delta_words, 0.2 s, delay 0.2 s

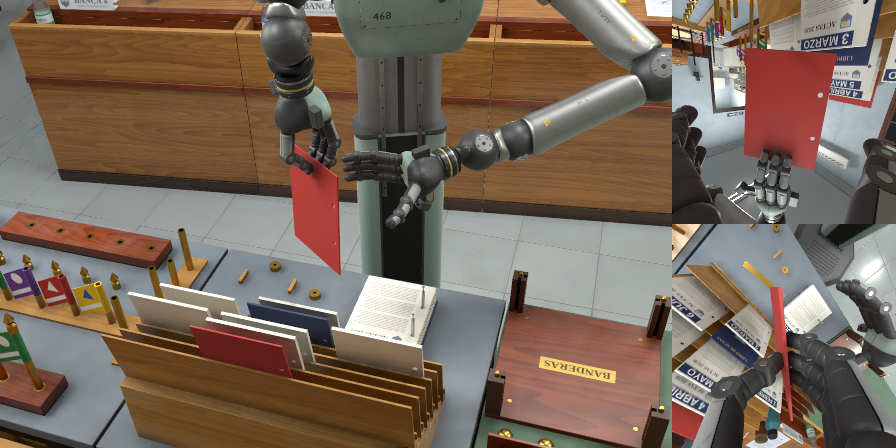R -86 725 1078, 8 100 4, 82 -9 57, 0, tips 0 -7 144, 23 8 147, 0 8 147, -23 8 147. L 4 820 1113, -91 9 -39, 40 1 -92, 126, tips 0 93 134, 23 -91 136, 0 -91 136, -23 -90 136. Base. Camera 1165, -4 62 78, 100 6 0

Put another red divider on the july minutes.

R right 49 down 7 away 15 tipaway 3 cw 8 tipright 3t500513494i500490495m500489495r500489495 L right 1 down 1t500500500i500501501m500501500r500500500 B500500500
